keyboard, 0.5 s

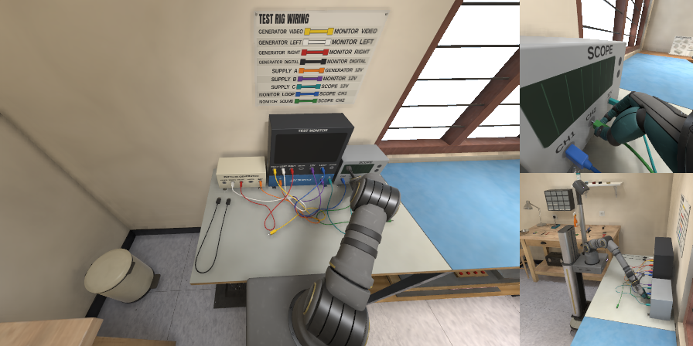R 485 667 610, -11 76 64, 99 0 17, 0, tips 14 31 104, 13 49 105, 6 38 53. Base. Head -3 45. Camera 718, 0 71 71, 100 0 0

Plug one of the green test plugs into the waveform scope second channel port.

> a1 w5
